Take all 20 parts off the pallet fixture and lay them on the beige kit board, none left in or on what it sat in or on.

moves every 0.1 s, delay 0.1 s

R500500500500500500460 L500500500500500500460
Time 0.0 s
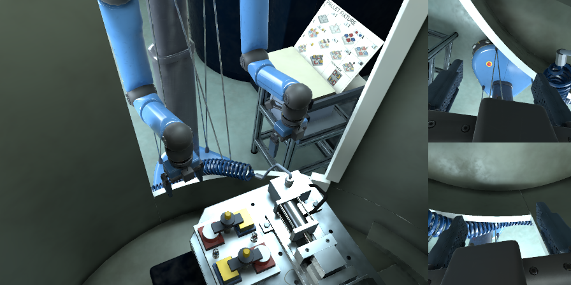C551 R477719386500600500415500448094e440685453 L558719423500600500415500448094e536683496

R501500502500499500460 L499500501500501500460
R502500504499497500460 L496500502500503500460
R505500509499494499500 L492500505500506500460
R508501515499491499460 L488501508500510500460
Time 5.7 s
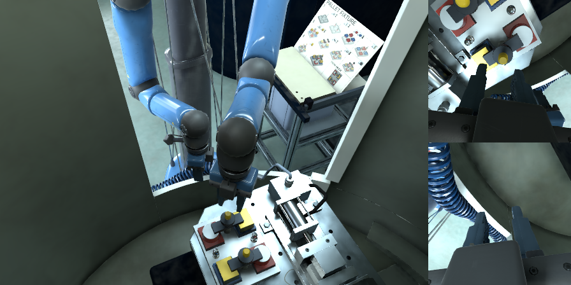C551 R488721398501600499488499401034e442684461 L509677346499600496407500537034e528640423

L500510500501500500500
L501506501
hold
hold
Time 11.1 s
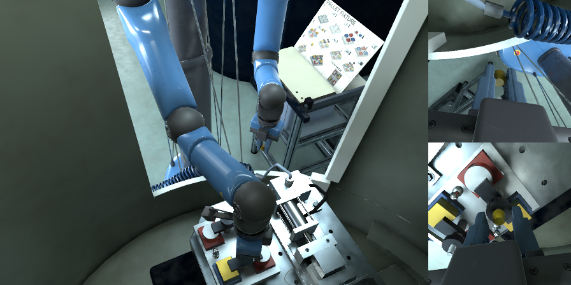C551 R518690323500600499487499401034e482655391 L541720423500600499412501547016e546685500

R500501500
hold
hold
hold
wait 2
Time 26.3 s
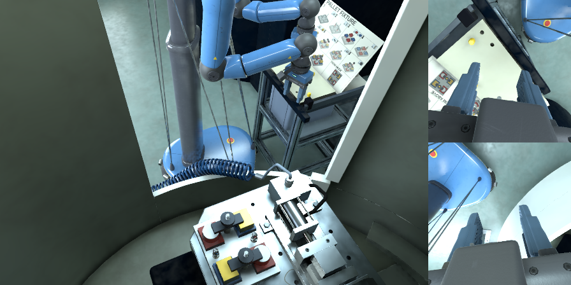C551 R575721487499600500569500428052e499684486 L591721545502600499410502544052e528685591

B503486462
B504483454
B505480446
L499499499 B505477438
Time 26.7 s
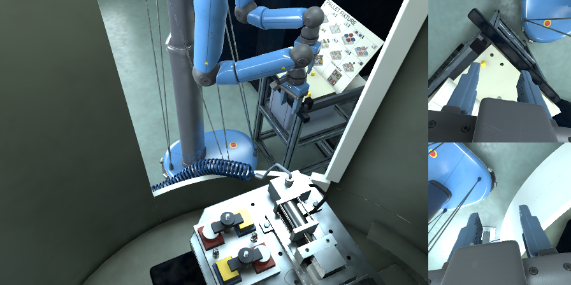C551 R568722470499600500559500419052e493684480 L591721526502600499416502555052e534685581

B505475433
B506474429
B506473425
B506471422
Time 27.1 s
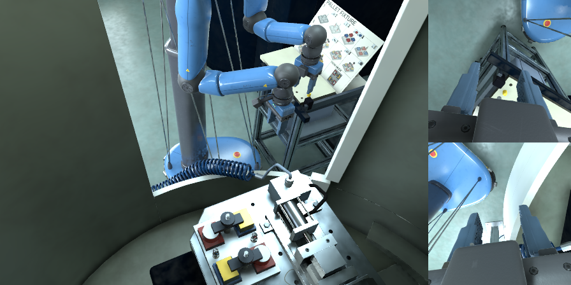C551 R552722445499600500541500409052e481684471 L586721495501600499430502571052e541685562

B506471423
B507471423
B506472424
B506473427
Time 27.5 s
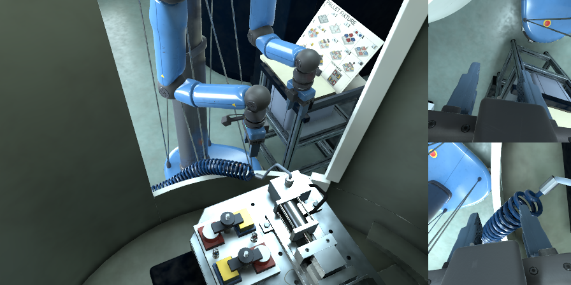C551 R527722422500600500518501402052e464684464 L572721462501600499449502586052e545685538

B505475432
B505477437
B505479444
B505482451
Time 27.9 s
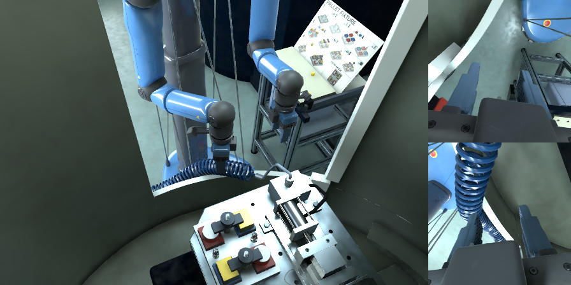C551 R502722407500600501497501400052e449684461 L554721437501600499468502595052e543685516

B504485459
B503489468
B502492479
B501496489
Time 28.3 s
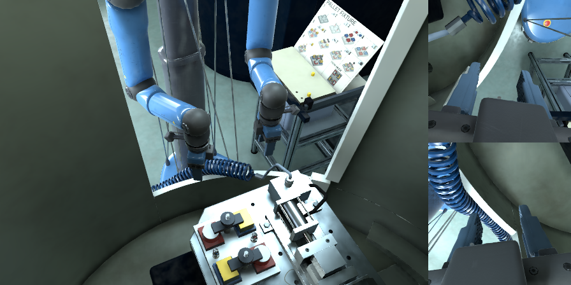C551 R487722401500600501486501401052e439684461 L542721425501600499479502598052e540685503

hold
hold
hold
hold
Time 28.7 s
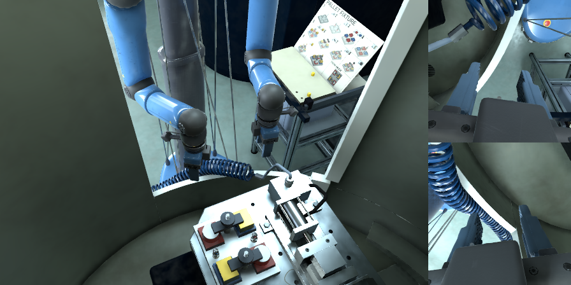C551 R485721401500600500484500401052e438684462 L541721424501600498480502598052e539685502

hold
hold
hold
hold
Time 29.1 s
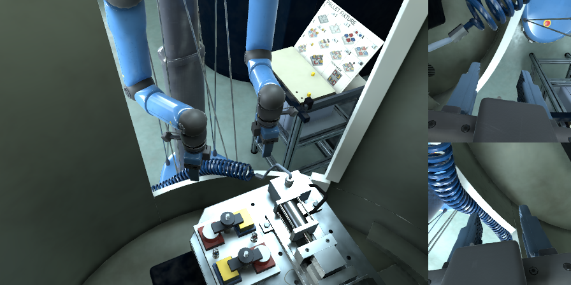C551 R485722401500600500484500401052e438684461 L541721424501600498480502598052e539685502

hold
L498497496500502500500
L494493490499504500500
L489487482497507500500
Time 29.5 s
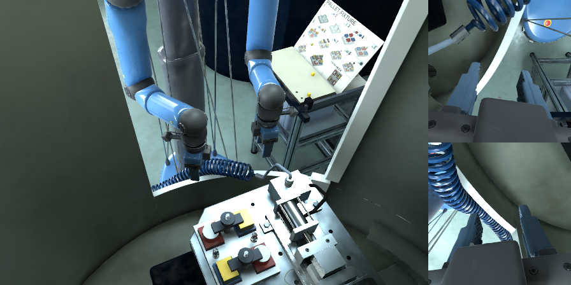C551 R485721401500600500484500401052e438684461 L540720423501600498482502598052e539685501

L484482475494510500500
L480477467493513500500
L477473462492516500500
L475472461492517499500
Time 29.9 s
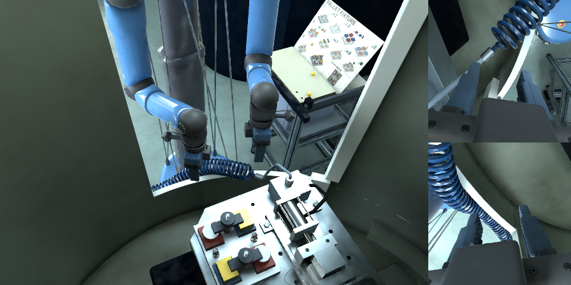C551 R485721401500600500484500401052e438684461 L532711410500599489500511599052e539684492

L475472461493516499500
L476471460493516499500
L476471460494516499500
L477474459497516499500
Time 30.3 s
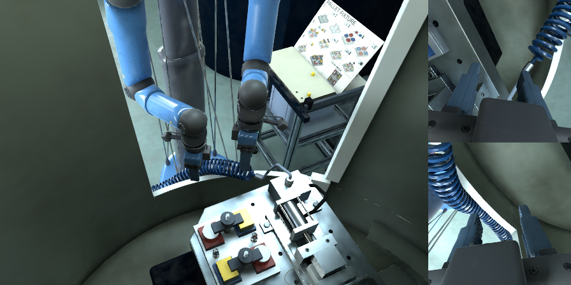C551 R485722401500600500484500401052e438684461 L521699392498598479525521595052e535681476

L480477457499517498500
L482480456502517497500
L485484457505516496500
L490488460508514496500
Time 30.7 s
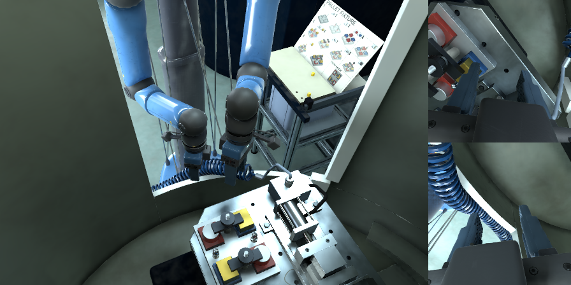C551 R485721401500600500484500401052e438684461 L513689373496598481549518585052e530671456

L493491463511512496500
L495493465510512497500
L495494465508512498500
L496502469505510499500
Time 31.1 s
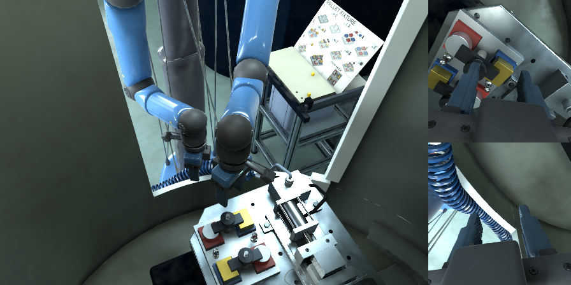C551 R485722401500600500484500401052e438684461 L509686357499600497566503575052e525652436

L497514474501508500500
L499523483499505500500
L500525493499502500500
L501522499
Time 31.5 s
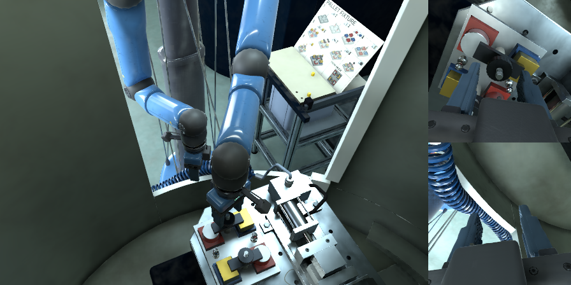C551 R485722401500600500484500401052e438684461 L508692347500600500574500568052e523636425

L501515501
L500508501
L500503500
hold
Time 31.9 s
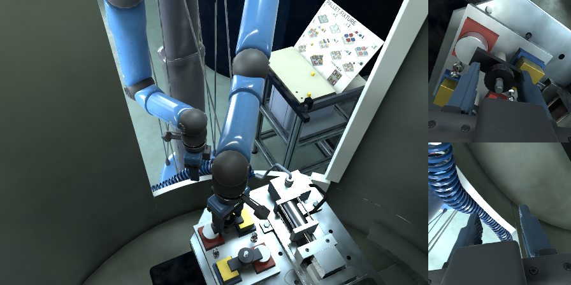C551 R485722401500600500484500401052e438684461 L508698347500600500574500568052e524637425

hold
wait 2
L500500501500500500473
hold
hold
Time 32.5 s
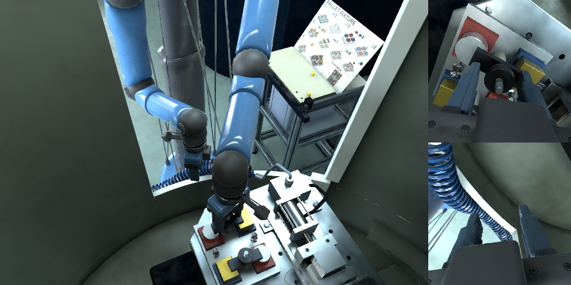C551 R485722401500600500484500401052e438684461 L508698347500600500574500568052e524637425

hold
hold
hold
L500500500500495500500
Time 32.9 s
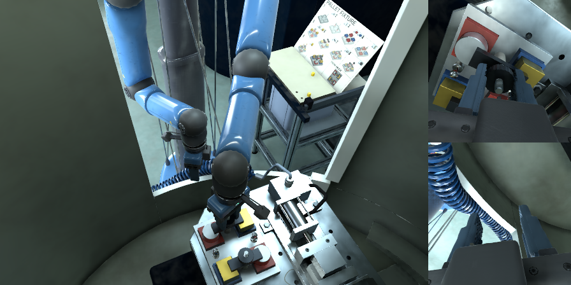C551 R485722401500600500484500401052e438684461 L508698347500600500573500568035e524637425

L500500500500477500500
L500500500500458500500
L500500500500450500500
L500500500500449500500
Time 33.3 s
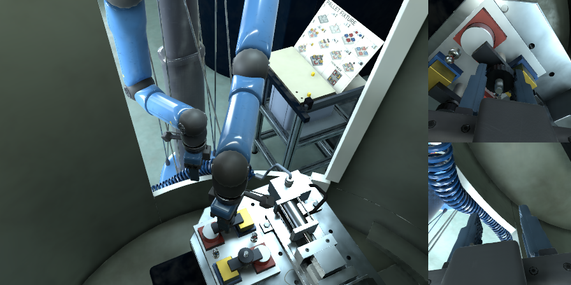C551 R485721401500600500484500401052e438684461 L508698347500600500537500593034e524637425

L500500500500449500500
L500500500500449500500
L500500500500450500500
L500500500500450500500
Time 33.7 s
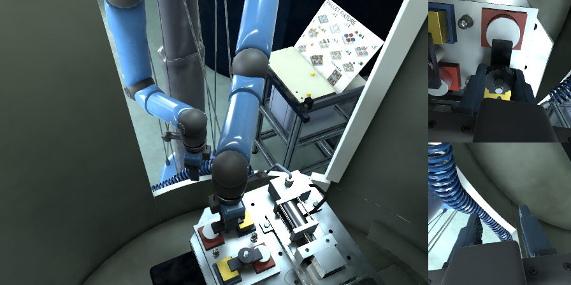C551 R485722401500600500484500401052e438684461 L508698347500600500461500592034e523636425

L500500500500449500500
L500500500500449500500
L500500500500449500500
L500500500500449500500
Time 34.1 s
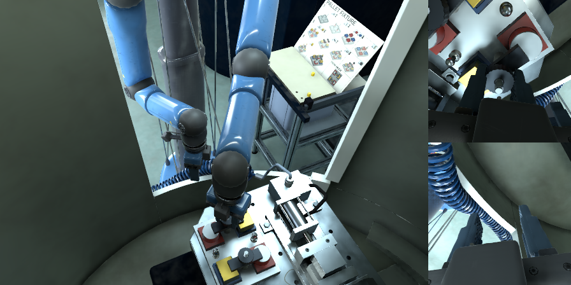C551 R485722401500600500484500401052e438684461 L508698347500600500407500538034e523636425

L500500500500449500500
L500500500500449500500
L500500500500449500500
L500500500500449500500
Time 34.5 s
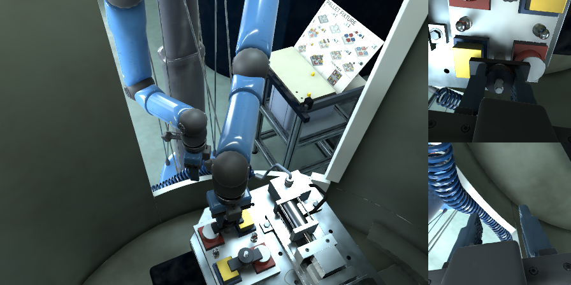C551 R485721401500600500484500401052e438684461 L508698347500600500408500461034e524636425

L500500500500450500500
L500500500500450500500
L500500500500449500500
L499500500500449500500
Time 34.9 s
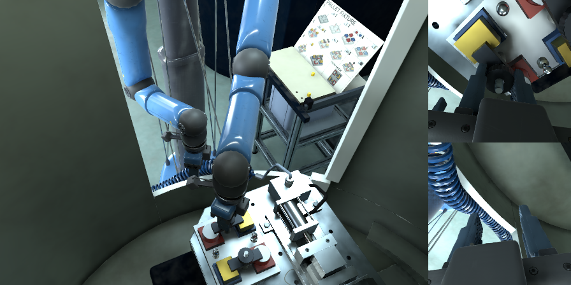C551 R485721401500600500484500401052e438684461 L508697347500600500462500407034e524636425

L499500500500449500500
L500500500500449500500
L500500500500450500500
L500500500500450500500
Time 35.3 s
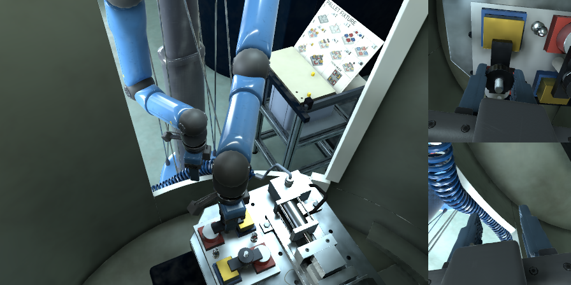C551 R485721401500600500484500401052e438684461 L508697347500600500547500412034e524636425

L500500500500449500500
L500500500500454500514
L500500500500473500512
hold
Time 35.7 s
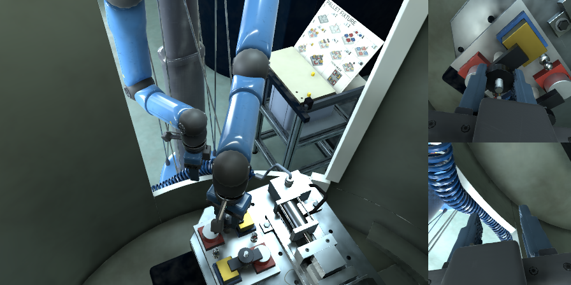C551 R485721401500600500484500401052e438684461 L508697347500600500589500454034e524637425

L500500500500499500500
L500500500500505500500
L500499500500525500500
L500499500500545500500
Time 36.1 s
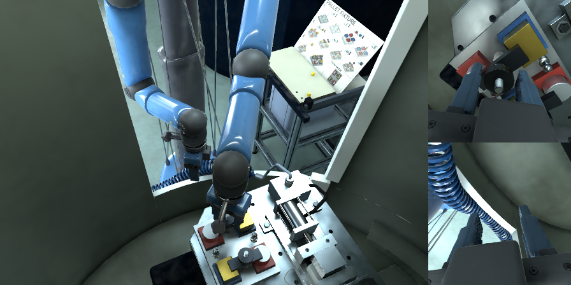C551 R485722401500600500484500401052e438684461 L508698347500600500586500450046e524637425

L500500500500553500500
L500500500500554500500
L500499500500554500500
L500499500500554500500
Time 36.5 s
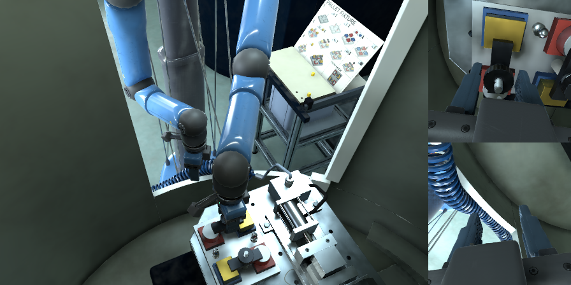C551 R485722401500600500484500401052e438684461 L508698347500600500523500403046e524636425

L500499501500554500500
L500500501500554500500
L499500500500553500500
L500500500500554500500
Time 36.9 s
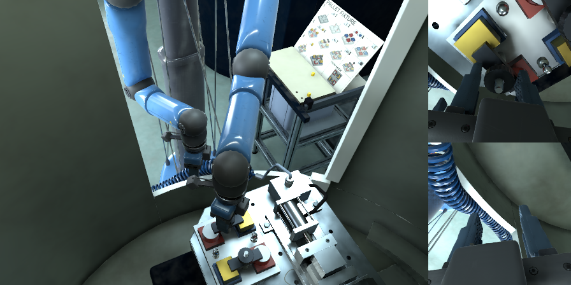C551 R485722401500600500484500401052e438684461 L508698347500600500444500417046e524636425

L500499500500554500500
L500500500500553500500
L500500500500553500500
L500499501500554500500
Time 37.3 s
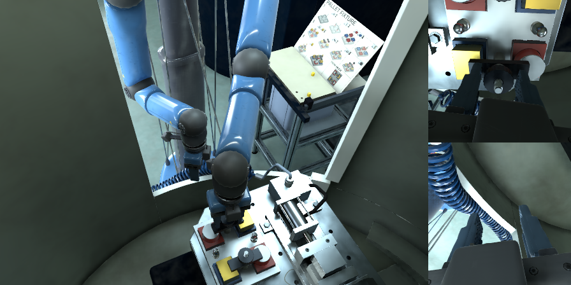C551 R485722401500600500484500401052e438684461 L508698347500600500401500485046e524636425

L500499501500554500500
L500500500500554500500
L500500500500554500500
L500500500500554500500
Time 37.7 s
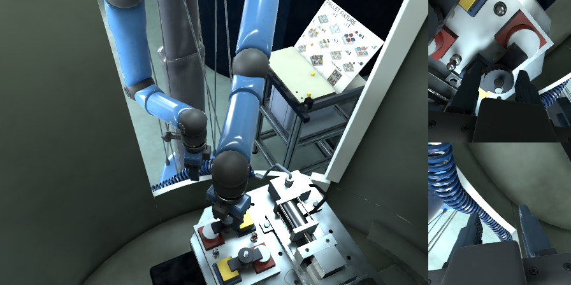C551 R485722401500600500484500401052e438684461 L508697347500600500423500564046e524636425

L500500500500553500500
L500499500500553500500
L500499500500554500500
L500500500500554500500
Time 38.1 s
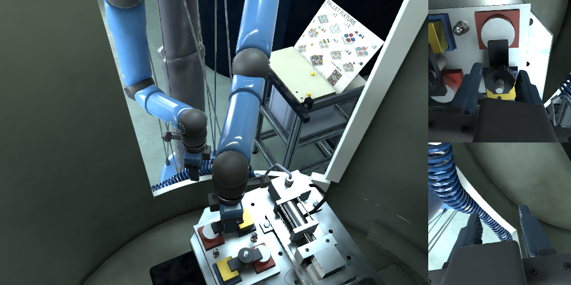C551 R485722401500600500484500401052e438684461 L508697347500600500495500600046e524636425

L500500500500554500500
L500500501499554500500
L500500501499554500500
L500500500500548500500
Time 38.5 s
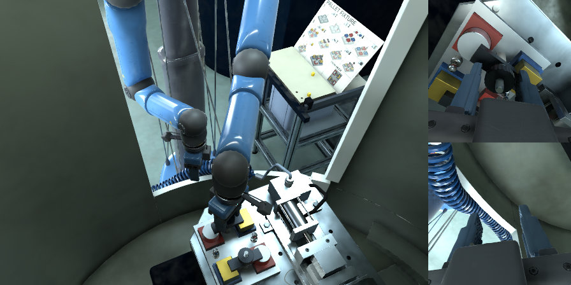C551 R485722401500600500484500401052e438684461 L508698347500600500571500571046e524636425

L500499500500528500500
L500499500500509500500
L500500500
hold
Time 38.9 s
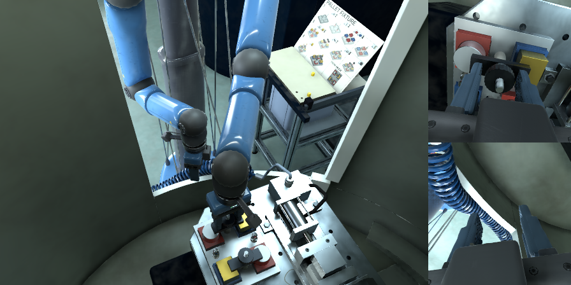C551 R485722401500600500484500401052e438684461 L508697347500600500591500542046e524636425

hold
L500500501500500500478
hold
hold
L500499500
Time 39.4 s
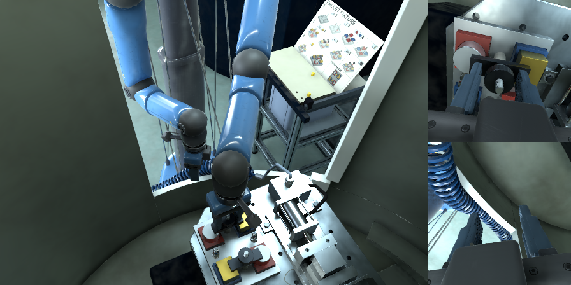C551 R485722401500600500484500401052e438684461 L508698347500600500591500542046e524637425

hold
hold
hold
L500500500500486500500
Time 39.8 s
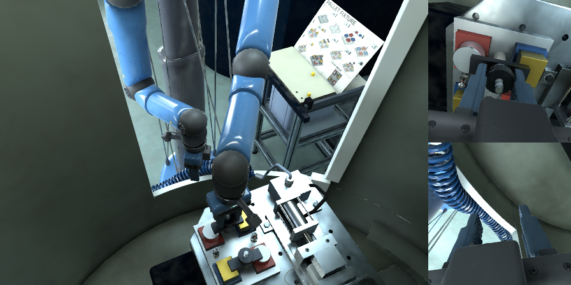C551 R485722401500600500484500401052e438684461 L508697347500600500591500542034e524637425

L500500500500463500500
L500500500500450500500
L500499500500447500500
L500499500500446500500
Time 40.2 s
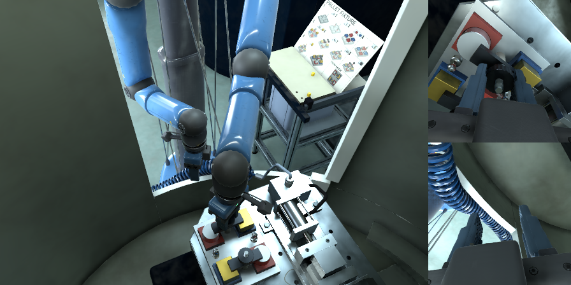C551 R485721401500600500484500401052e438684461 L508697347500600500554500584034e524636425

L500499500500446500500
L500499500500446500500
L500499500500446500500
L500499500500446500500
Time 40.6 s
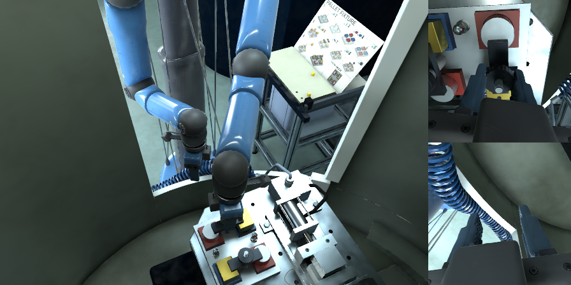C551 R485722401500600500484500401052e438684461 L508697347500600500473500596034e524637425

L500499500500446500500
L500499500500446500500
L500499500500446500500
L500499500500446500500
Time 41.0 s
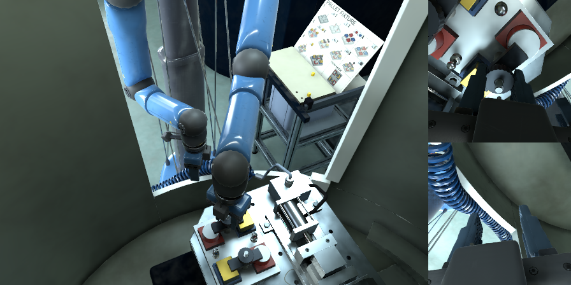C551 R485722401500600500484500401052e438684461 L508697347500600500411500545034e524636425

L500499500500446500500
L500499500500446500500
L500499500500447500500
L500499500500447500500
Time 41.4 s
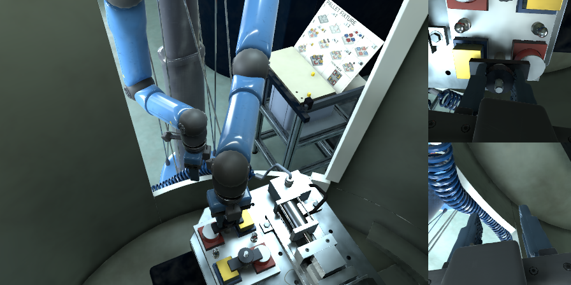C551 R485722401500600500484500401052e438684461 L508697347500600500407500464034e524636425

L500499500500446500500
L500499500500446500500
L499499500500446500500
L499499500500446500500
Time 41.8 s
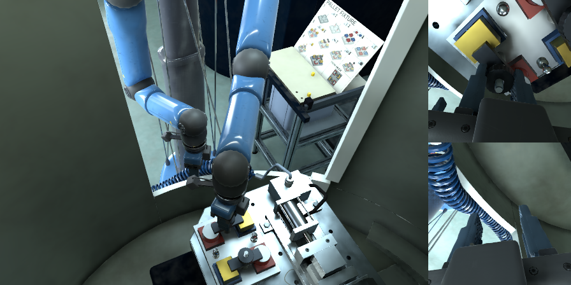C551 R485721401500600500484500401052e438684461 L508697347500600500473500404034e524636425

L499499500500446500500
L499499500500446500500
L500499500500446500500
L500499500500446500500
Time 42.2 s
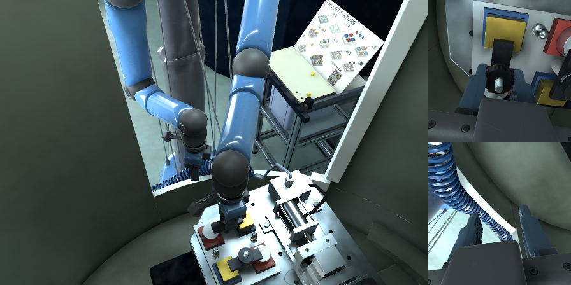C551 R485722401500600500484500401052e438684461 L508697347500600500544500410034e524636425

L500499500500446500514
L499500500500460500512
L499500500500483500500
L500500500
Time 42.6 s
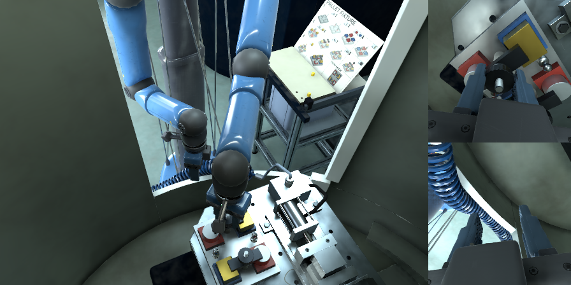C551 R485721401500600500484500401052e438684461 L508697347500600500590500456044e524636425

hold
L500500500500514500500
L500499500500537500500
L500499501500550500500
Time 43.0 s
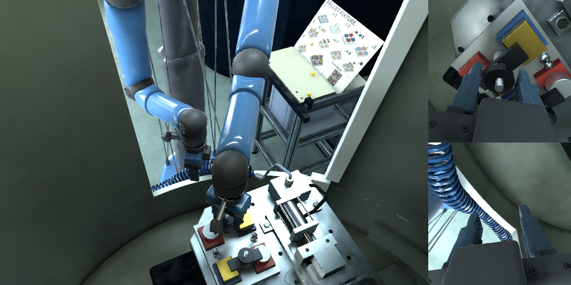C551 R485722401500600500484500401052e438684461 L508697347500600500582500443046e524636425

L500500501500553500500
L500500500500554500500
L500500500500554500500
L500500500500554500500
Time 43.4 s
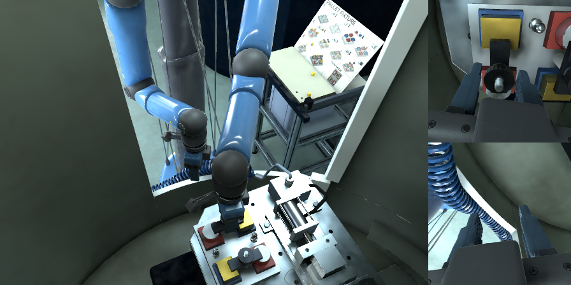C551 R485722401500600500484500401052e438684461 L508697347500600500514500401046e524636425

L500500500500554500500
L500499500500554500500
L500499501500554500500
L500500501500554500500
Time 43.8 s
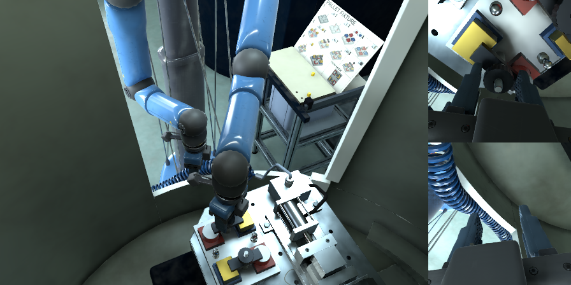C551 R485722401500600500484500401052e438684461 L508697347500600500436500423046e524636425

L500500500500554500500
L500500500500553500500
L500500500500553500500
L500500501500554500500
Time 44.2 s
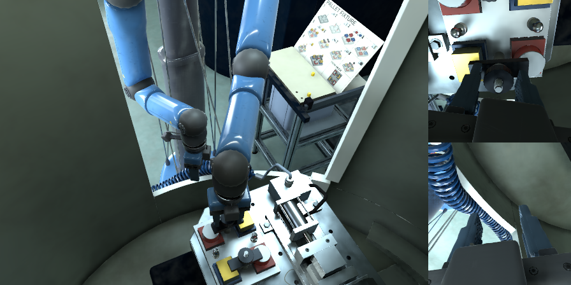C551 R485722401500600500484500401052e438684461 L508697347500600500400500496046e524637425

L500499500500554500500
L500500500500554499500
L500499500500554499500
L500499501500553500500
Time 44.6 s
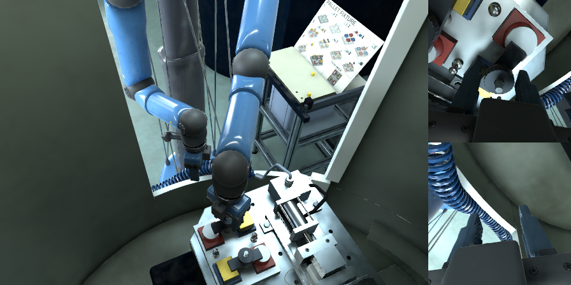C551 R485722401500600500484500401052e438684461 L508697347500600500430500571046e524636425

L500499500500554500500
L500500500500554500500
L500500500500554500500
L500500500500554500500
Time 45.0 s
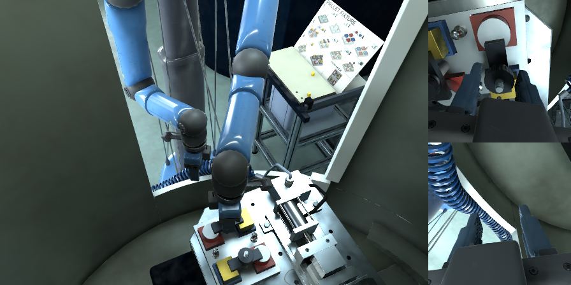C551 R485722401500600500484500401052e438684461 L508697347500600500506500600046e523636425

L500500500500553500500
L500499500500554500500
L500499500500554500500
L500500500500539500500
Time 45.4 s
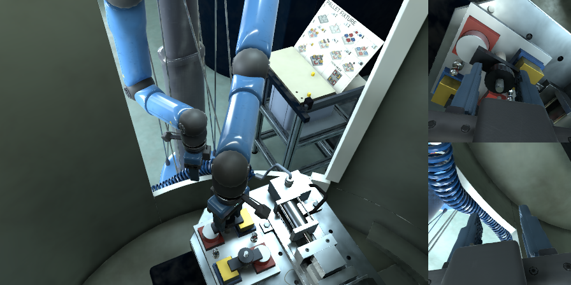C551 R485722401500600500484500401052e438684461 L508697347500600500578500563046e524636425

L500500500500517500500
hold
hold
L500499501500499500478
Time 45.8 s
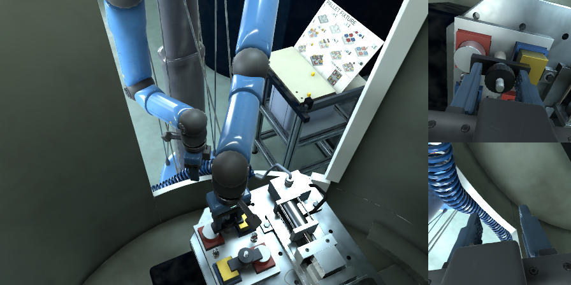C551 R485722401500600500484500401052e438684461 L508697347500600500591500541046e523636425

hold
L500500500
hold
hold
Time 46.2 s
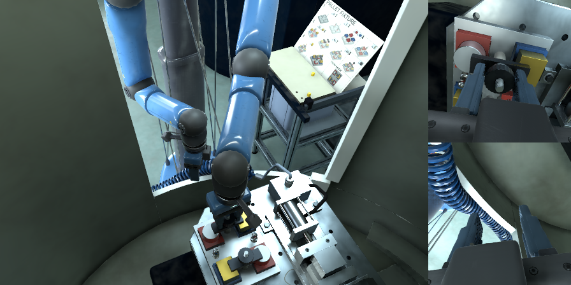C551 R485721401500600500484500401052e438684461 L508697347500600500591500542036e524636425

hold
hold
L500500500499486500500
L500499500499464500500
L500499500500450500500
